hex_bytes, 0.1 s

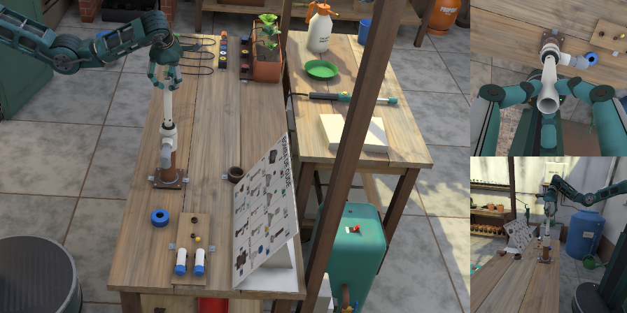R -146 855 1320, 1 100 3, -26 3 -96, 18, tips 0 -17 151, 15 9 150, -15 9 150. Base. Camera 1253, 5 65 76, 100 -7 0

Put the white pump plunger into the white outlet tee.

7FF8068DA800800800FAA800800800800800800800800800800800800
